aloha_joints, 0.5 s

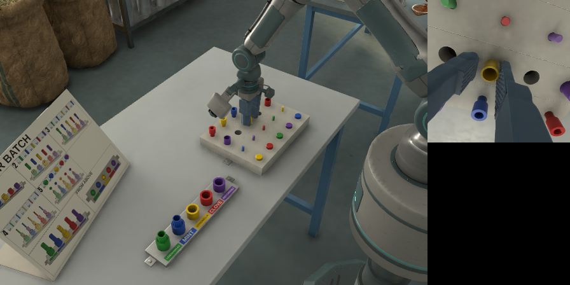R joints 14 45 105 0 30 0, 556 -131 52, 0 0 -100, 25 97 0, 28. Torso joints 269. Base. Camera 220 849 929, 31 -66 -68, -92 -39 -4
[0.246, 0.782, 1.829, 0.002, 0.526, 0.007, 0.31, 0.269, 0.000, 0.000, 0.000]

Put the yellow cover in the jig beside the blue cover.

[0.248, 0.781, 1.832, 0.002, 0.524, 0.005, 0.15, 0.269, 0.000, 0.000, 0.000]
